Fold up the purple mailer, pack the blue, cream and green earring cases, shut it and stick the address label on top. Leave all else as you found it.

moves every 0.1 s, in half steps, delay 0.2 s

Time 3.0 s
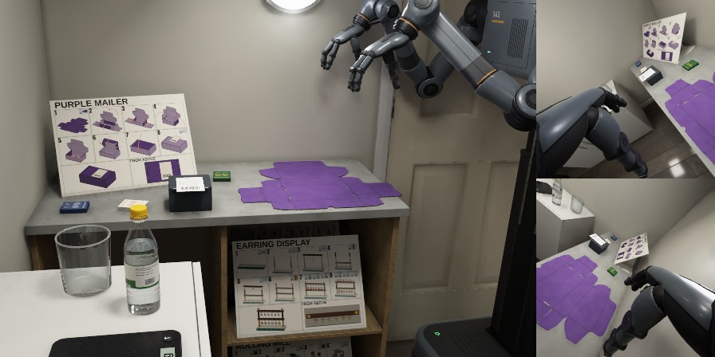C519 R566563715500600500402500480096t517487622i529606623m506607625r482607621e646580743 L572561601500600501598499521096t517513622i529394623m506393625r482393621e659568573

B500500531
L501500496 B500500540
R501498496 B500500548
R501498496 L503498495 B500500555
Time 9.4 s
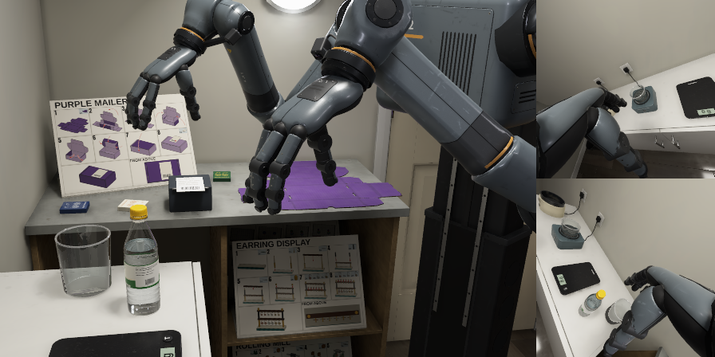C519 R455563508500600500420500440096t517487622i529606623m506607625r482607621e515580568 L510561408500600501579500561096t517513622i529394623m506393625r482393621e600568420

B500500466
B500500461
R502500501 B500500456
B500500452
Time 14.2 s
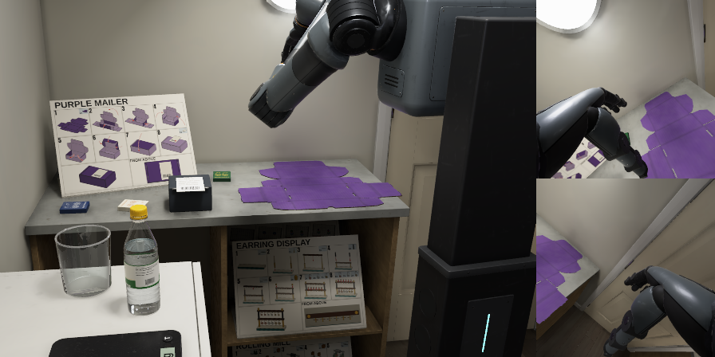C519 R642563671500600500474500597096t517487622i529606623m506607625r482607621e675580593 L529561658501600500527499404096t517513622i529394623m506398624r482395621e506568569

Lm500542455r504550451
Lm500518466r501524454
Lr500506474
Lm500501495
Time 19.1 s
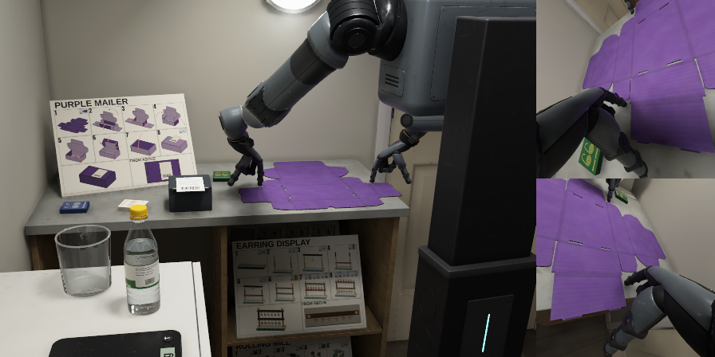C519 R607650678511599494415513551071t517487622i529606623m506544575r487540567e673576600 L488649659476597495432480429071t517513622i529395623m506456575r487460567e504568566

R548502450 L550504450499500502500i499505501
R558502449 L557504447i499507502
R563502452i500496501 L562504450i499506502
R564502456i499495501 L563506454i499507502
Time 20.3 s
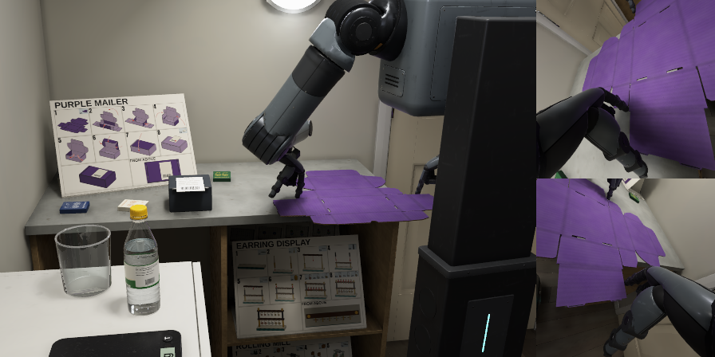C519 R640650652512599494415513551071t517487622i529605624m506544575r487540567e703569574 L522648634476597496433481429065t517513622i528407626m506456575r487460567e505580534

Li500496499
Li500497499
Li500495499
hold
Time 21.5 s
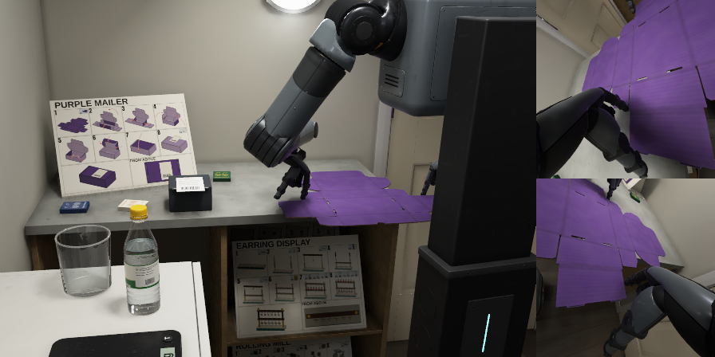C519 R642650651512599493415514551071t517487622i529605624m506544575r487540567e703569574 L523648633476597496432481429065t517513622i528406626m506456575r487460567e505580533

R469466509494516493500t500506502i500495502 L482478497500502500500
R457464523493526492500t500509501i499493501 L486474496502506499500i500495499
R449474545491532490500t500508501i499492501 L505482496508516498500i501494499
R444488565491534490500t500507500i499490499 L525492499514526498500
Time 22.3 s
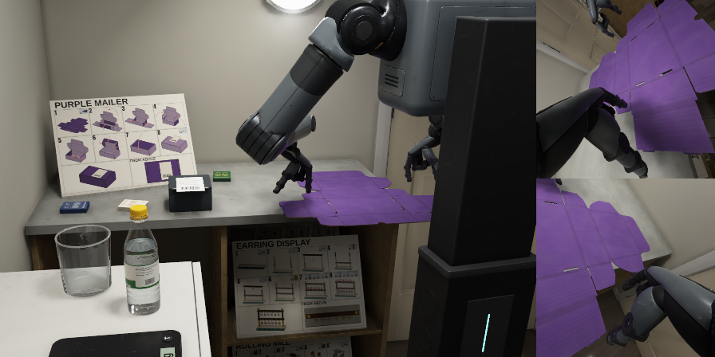C519 R625642667517596477439528574047t517502623i527587623m506544575r487540567e683577591 L526644632479597512418489443070t517513622i529397624m506456575r487460567e501578529

R455504559494536493500t500503494i500497494 L547500484522530496500
R459508552494536495500t500504501i500494498m500500499r500500499 L549500481524528495500
R464516546495536497500t500501498i500499498m500499500r500499500 L549500481525526494500
R466520540495532497500t500504499i500496499m500500499r500500499 L553500482528522496500e507504469
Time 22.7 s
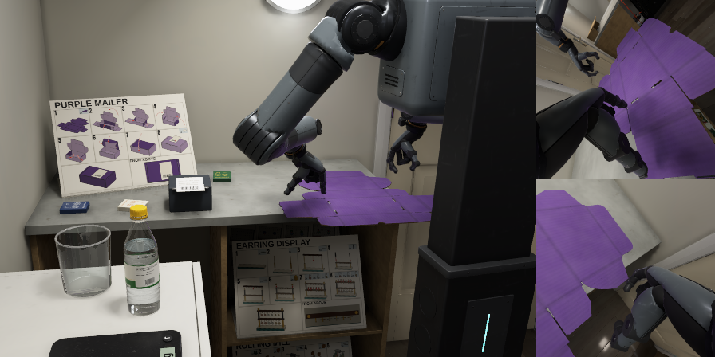C519 R615642681515593466463537585035t517511613i527581614m506544575r487540567e665576604 L536644629486594531408499462070t517513622i529397624m506456575r487460567e499576524

R471518530498524499500t500498499i500502500m500500501r500500501 L559504487531516499500e524514463
R480512518500518500500t500499499i500501499 L567510488534508502500
R492506509 L577514493537502506500
Rt500499499 L578518495535498506500
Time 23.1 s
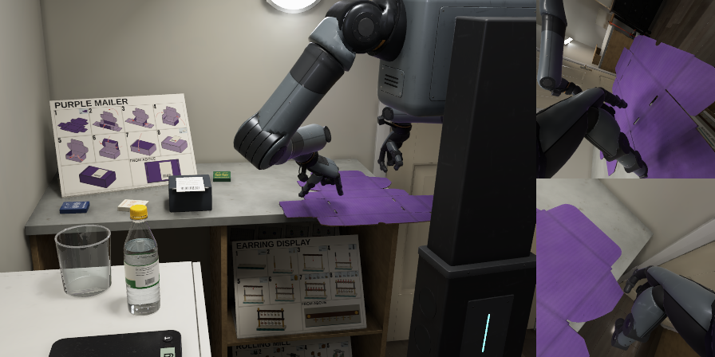C519 R608646689508591460483541590031t517513612i527579613m506544575r487540567e653573610 L549644627494585552403508476070t517513622i529397624m506456575r487460567e504579516

R502500499 L556526498523498506500
R502502499500500500500 L529536500511498503500
L509536502
L500528500
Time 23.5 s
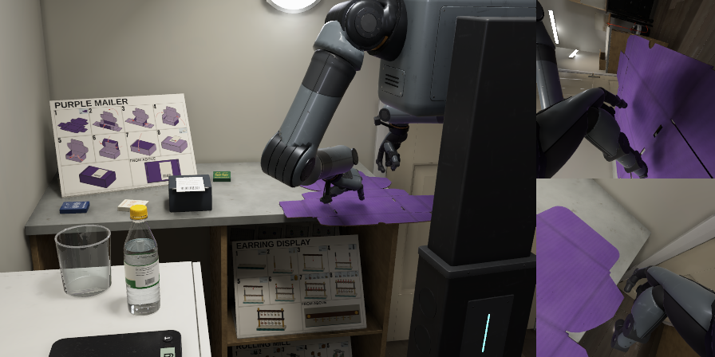C519 R608646689507592460485540590033t517512611i527580612m506544575r487540567e653572610 L562648626490572569403509477070t517513622i529397625m506456575r487460567e517585511

L496522499i500498499
L498524499i500498499
L498524499497502503500t503499501i500497499
Lt505498501
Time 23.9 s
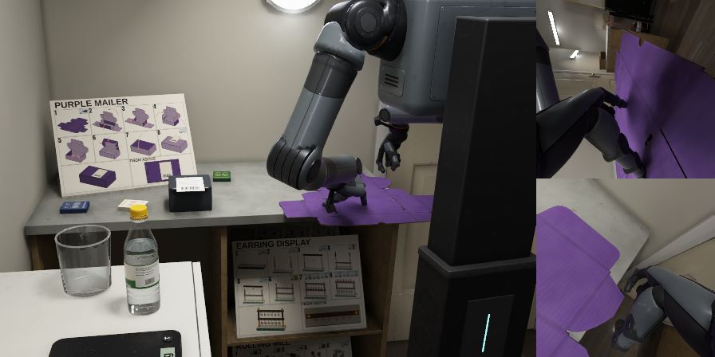C519 R608646689507592460485540590033t517512611i527580612m506544575r487540567e652572610 L563651627491570571403510477071t514514621i529397624m506456575r487460567e517585512

hold
Lt506498501i500497499
L498524499i500497499
Lt507498501
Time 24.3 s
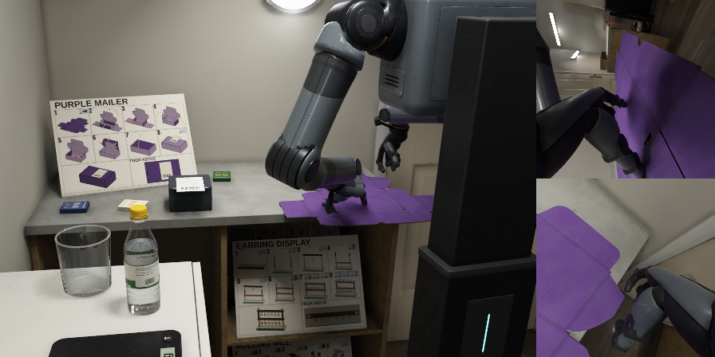C519 R607646689507592460485540590033t517512611i527580612m506544575r487540567e652572610 L563651627491569571403510477071t514514621i529395624m506456575r487460567e517585512

R500502506 Lt508498501
R500504508
Lt508498502
Lt509497502i500497499
hold
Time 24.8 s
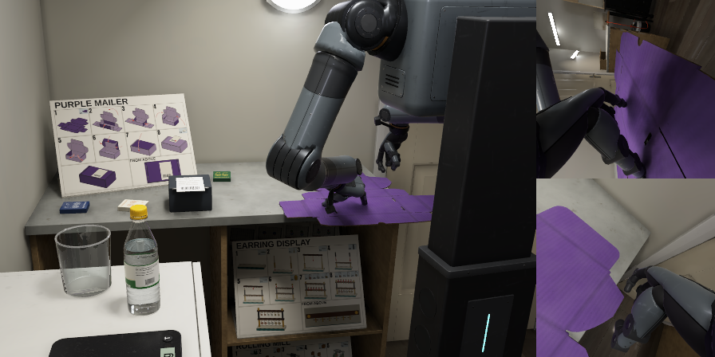C519 R608646689507592460485540590033t517512611i527580612m506544575r487540567e652572611 L563651627490569571403510477071t514514621i529395624m506456575r487460567e517585512

Lt510498501
R498506507
R495512512 L499522498t510498501
R494522514 Lt510497501
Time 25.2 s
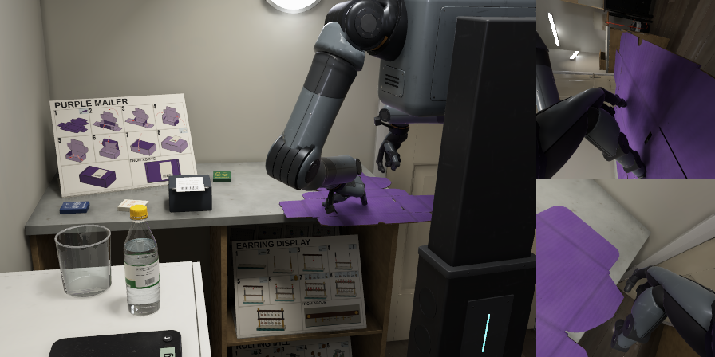C519 R608646689507592460485540590033t517512611i527580612m506544575r487540567e652572611 L563651627490569571403510478071t515513622i529395624m506456575r487460567e517585512

R495536512 Lt510497501
R497540503501500496500 Lt510497501
R498534492501500489500
R499522484501500489500 Lt511496501
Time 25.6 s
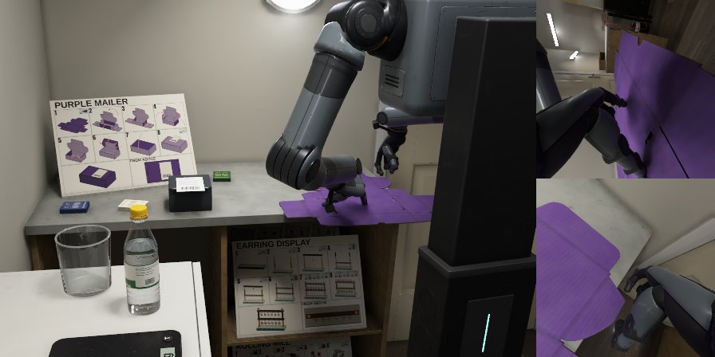C519 R607652691507591460485541590033t517512611i527580612m506544575r487540567e646570612 L563651627490569571403509478072t516514621i529394624m506456575r487460567e517585512

R501510477502500493500
R503504476
R504502484 Lt511496501
R502498493
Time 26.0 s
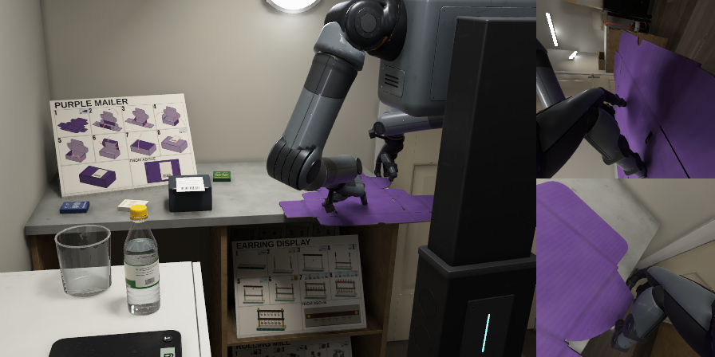C519 R607655686513591461488540591033t517512611i527580612m506544575r487540567e648573609 L563651627489569571403508477071t516513621i529393623m506456575r487460567e518585512

R499492498500500500500 Li500499500
R498482501502500499500 Li500501500
R498470501503500497500
R499456498505496494500
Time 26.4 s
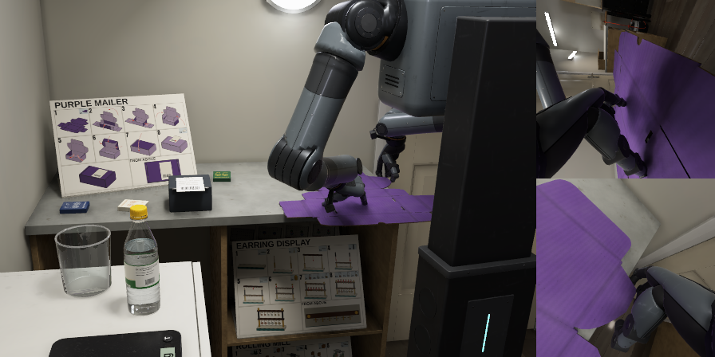C519 R607654684513592462488540591033t517512611i527580612m506544575r487540567e651575607 L563651627489569571403508477071t517512621i529393623m506456575r487460567e518585512

R502444493504490493500
R505434488502484493500 Li500502501
R509432481501476498500
R511438476499470504500e558498491 Lt512496500i500503501
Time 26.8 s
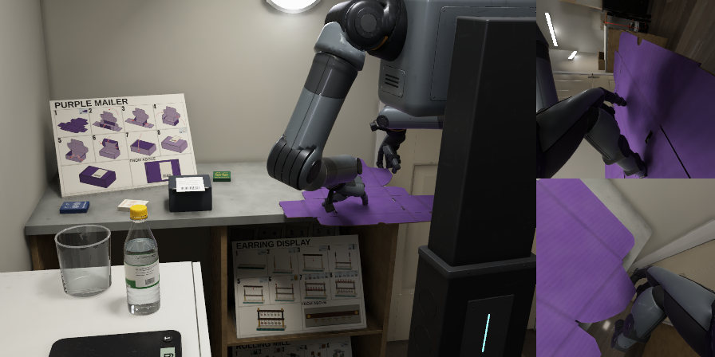C519 R608643683519592466485537592034t517512611i527581612m506544575r487540567e657576606 L563651627489569571403508478072t517513621i529393623m506456575r487460567e517585512

R513448475498466509500i500499500e557496489
R515452473498464513500 Lt512496501i500503501
R517454466496466516500i500498500 Li500504501
R518454455496470516500
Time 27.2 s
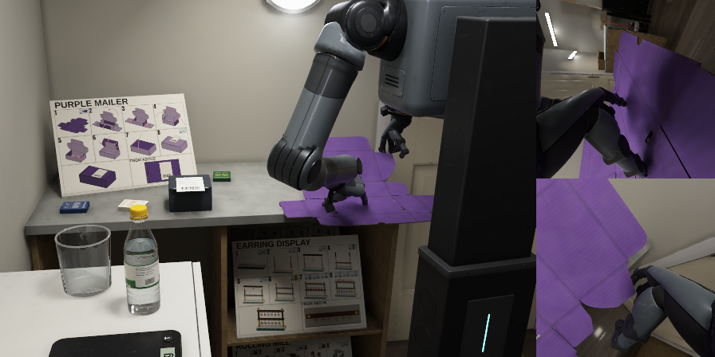C519 R610630677523593472463535586034t517512611i527582613m506544575r487540567e670576602 L563651627489569571403508478072t517513621i529393623m506456575r487460567e517585512

R519454440496472516500i500497500 Li500504501
R521460425498476515500
R522472412502484512500 Li500505501
R520482406505492509500i500497499 Li499507502
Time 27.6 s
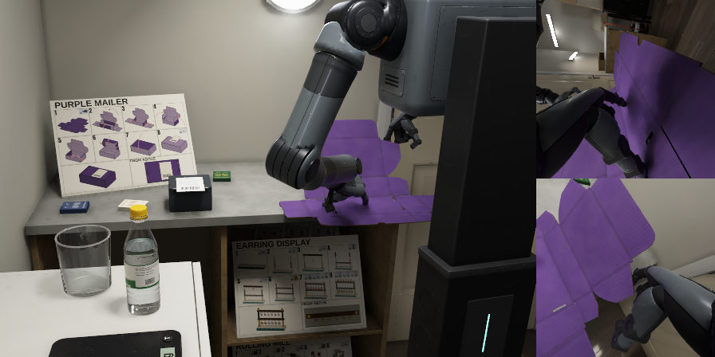C519 R614619665517595476441530575034t517512611i527582613m506544575r487540567e683576593 L563651627490569571403509478073t517514621i529394623m506456575r487460567e517585512

R517494405508498506500 Li499508502
R516508407512504507500 Li499510503
R513520412515510508500 Li499512503
R511528419517514507500 Li498514504
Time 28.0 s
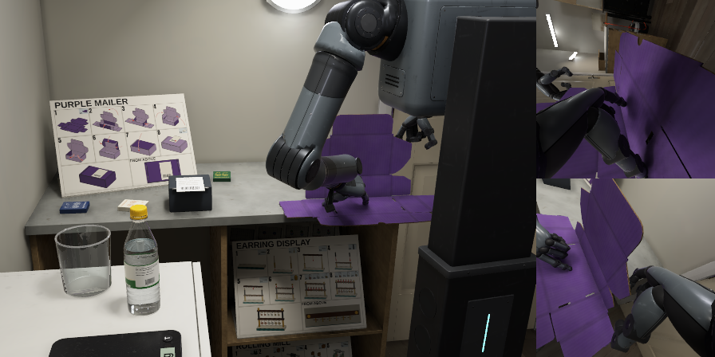C519 R619616642511598484436519574033t517512611i527580612m506544575r487540567e695577573 L563651627490569571403509478072t517514621i529394623m506456575r487460567e517585512

R508530435513512509500 Li498515504
R506528452509506508500
R503524470506504505500i500499500
R502518485
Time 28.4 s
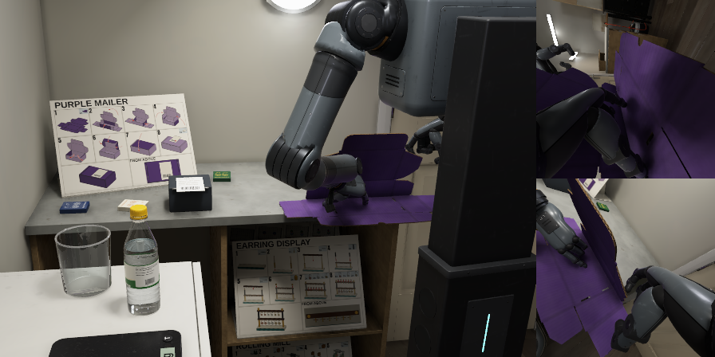C519 R621621628505600494441508580033t517512611i527580612m506544575r487540567e699575551 L563650627491569572403509479072t517515621i529396624m506456575r487460567e517585513

R501512496500500500500
hold
Ri500500501
Ri500501501 Lt511494502
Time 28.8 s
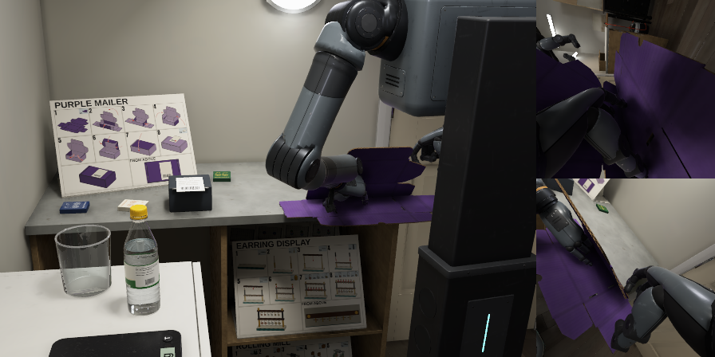C519 R621624625503600496442505581033t517512611i527579612m506544575r487540567e699574546 L564650627491569572403509479071t517515621i529397624m506456575r487460567e517585513

hold
hold
R497500503 Lt511494501
Ri500501500
R495502504 Lt510494501
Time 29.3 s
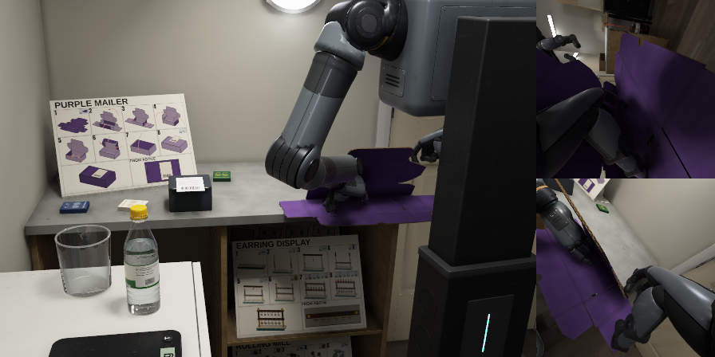C519 R621624625503600496442505581033t517512611i527580613m506544575r487540567e699574547 L564650627491569572403509479072t517515621i529397624m506456575r487460567e516585513

hold
hold
R499502502
hold
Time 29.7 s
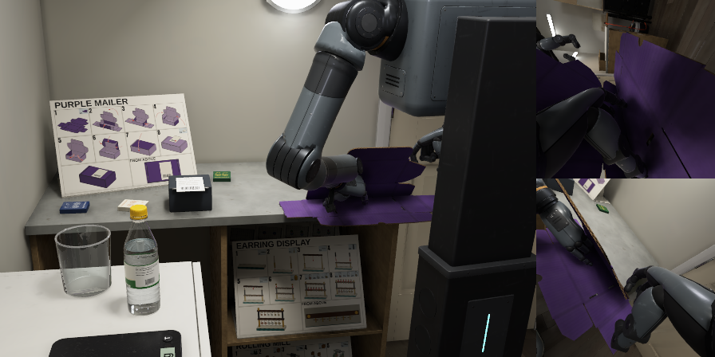C519 R621624625503600496442505581034t517512611i527581613m506544575r487540567e699575547 L564650627490569571403509478071t517514621i529397624m506456575r487460567e517585512

R500500508501500502500i500499499
R503492522506498505500
R510488539508498506500
R520486561511496509500
R533490569516496512500
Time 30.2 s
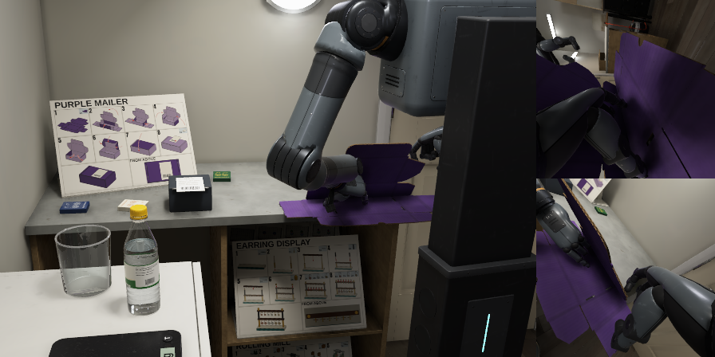C519 R622622629500600500441501581034t517512611i527581612m506544575r487540567e700574548 L563650627490569572403509478071t517514621i529397624m506456575r487460567e517585512

R545498558519496513500
R548510521517496514500 L493524498491498498500
R544520466514496512500i500500501 L494524500480498496500
R536530424514496511500 L492524502471498494500
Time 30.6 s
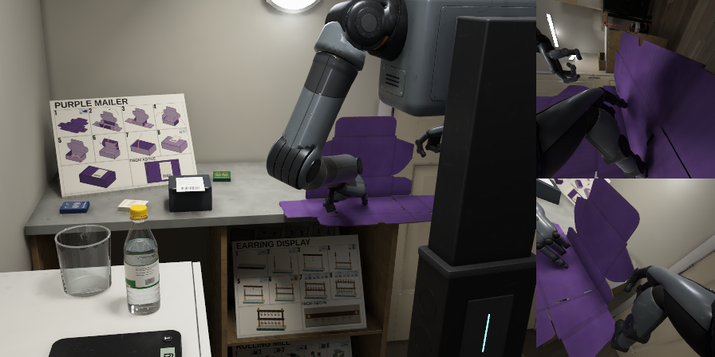C519 R630621639491599512439485578033t517512611i527580612m506544575r487540567e706568547 L563650627490570571403509478070t517514621i529397624m506456575r487460567e517585512

R527534408511498509500 L493524504465498494500t510495501e494506535
R518534409509498508500 L493524504462498493500e494506542
R502536418509498508500 L492524507462498493500e491502547
R484536426509496508500 L493526506460498493500e490500551
